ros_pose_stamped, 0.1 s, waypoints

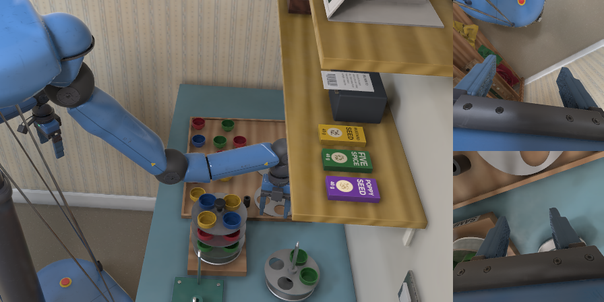R 516 -520 925, -9 -5 -99, 61 -79 -1, 62. L 181 207 906, 1 0 -100, 0 100 0, 94. Base. Camera -373 -1149 2085, 55 52 -65, 71 -70 5
right_pose: {position: {x: 0.5159, y: -0.5199, z: 0.9245}, orientation: {x: 0.945, y: 0.322, z: -0.050, w: 0.011}}
right_gripper: {position: 0.0620}
left_pose: {position: {x: 0.1807, y: 0.2068, z: 0.9064}, orientation: {x: 0.001, y: 1.000, z: 0.000, w: 0.003}}
left_gripper: {position: 0.0940}
base: {forward: 0.0000, left: 0.0000, turn_left: 0.000}

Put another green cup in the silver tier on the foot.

right_pose: {position: {x: 0.5265, y: -0.4934, z: 0.9234}, orientation: {x: 0.947, y: 0.318, z: -0.054, w: 0.012}}
left_pose: {position: {x: 0.1807, y: 0.2070, z: 0.9067}, orientation: {x: 0.001, y: 1.000, z: 0.001, w: 0.006}}
